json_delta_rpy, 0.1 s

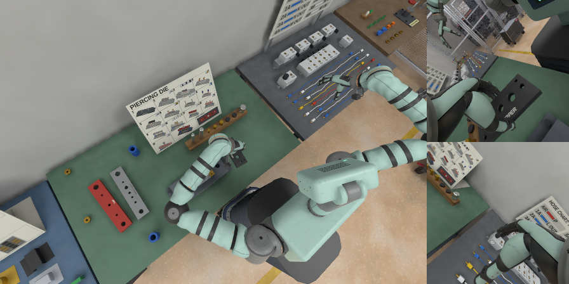R 376 -440 1123, 0 0 -100, 100 0 0, 81, tips 13 -10 103, 20 89 104, 5 90 105. L 423 39 966, 0 0 -100, 15 99 0, 51, tips 13 -7 105, 20 -71 105, 5 -71 105. Base. Camera 294 352 1844, 24 -28 -93, -60 -80 8

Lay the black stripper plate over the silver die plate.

{"right": {"position": {"x": 0.1, "y": 0.3, "z": 0.1}}, "left": {"position": {"x": 1.3, "y": 8.5, "z": 1.5}, "rotation": {"roll": 0.0, "pitch": -0.2, "yaw": 4.5}, "grip": 0.45}}
